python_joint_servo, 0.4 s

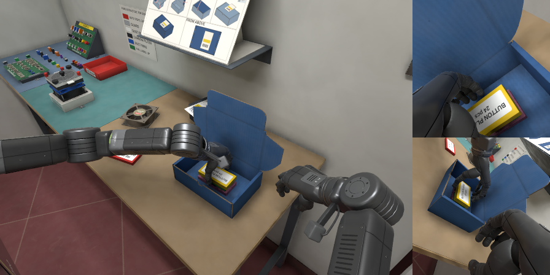R joints 65 49 -45 72 106 -73 -69, 581 -286 118, 22 16 -96, 22 95 21, 30, tips 15 25 124, 21 69 125, 4 70 125, -13 69 122, -28 72 109. L joints 68 3 -66 76 25 -85 62, 582 -53 48, 0 0 -100, -100 0 0, 69, tips 15 -5 124, 21 -89 126, 4 -88 125, -13 -89 122, -28 -91 109. Torso joints 252. Base. Camera 167 -395 643, 56 52 -64, 66 -75 -3
right.servo_j([1.126, 0.863, -0.793, 1.251, 1.843, -1.270, -1.205])
right.gripper.move(0.030)
right.move_thumb(0.015, 0.025, 0.124)
right.move_index(0.021, 0.069, 0.125)
right.move_middle(0.004, 0.070, 0.125)
right.move_ring(-0.013, 0.069, 0.122)
right.move_little(-0.028, 0.072, 0.109)
left.servo_j([1.181, 0.053, -1.156, 1.328, 0.438, -1.487, 1.074])
left.gripper.move(0.069)
left.move_thumb(0.015, -0.005, 0.124)
left.move_index(0.021, -0.089, 0.126)
left.move_middle(0.004, -0.088, 0.125)
left.move_ring(-0.013, -0.089, 0.122)
left.move_little(-0.028, -0.091, 0.109)
torso.move(0.252)
base.move(0.000, 0.000, 0.000)

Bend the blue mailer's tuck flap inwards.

right.servo_j([1.112, 0.864, -0.753, 1.310, 1.793, -1.251, -1.100])
right.move_index(0.021, 0.070, 0.126)
left.servo_j([1.207, 0.050, -1.137, 1.341, 0.456, -1.521, 1.063])
left.move_thumb(0.015, -0.004, 0.124)
left.move_little(-0.027, -0.090, 0.109)
